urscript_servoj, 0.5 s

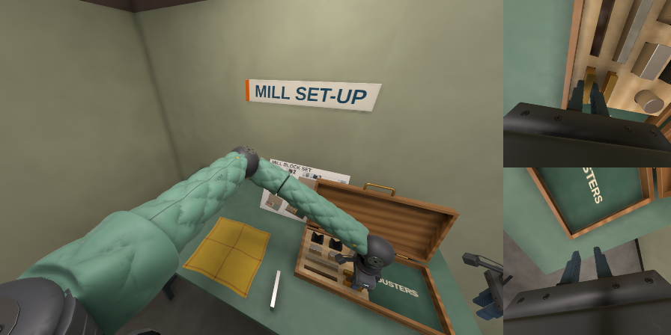R joints 61 85 -77 123 78 -78 -35, 559 -500 1021, 0 0 -100, 96 -27 0, 26. L joints 84 5 -112 103 -102 69 9, 561 -212 913, 0 0 -100, 100 -5 0, 14. Torso joints 830. Base. Head 22 32. Camera 146 25 1610, 78 32 -53, 37 -93 -1
servoj([1.0629, 1.4763, -1.3407, 2.1543, 1.3682, -1.3617, -0.6083]) # right
rq_move(195) # right
servoj([1.4638, 0.0924, -1.9551, 1.8020, -1.7869, 1.2093, 0.1508]) # left
rq_move(223) # left
set_torso([0.830])
set_base([0.000, 0.000, 0.0000])
set_head([0.3838, 0.5581])

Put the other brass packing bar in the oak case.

servoj([1.4570, 0.0898, -1.9596, 1.7960, -1.7929, 1.2052, 0.1504]) # left
rq_move(255) # left
set_base([0.000, 0.000, -0.0001])
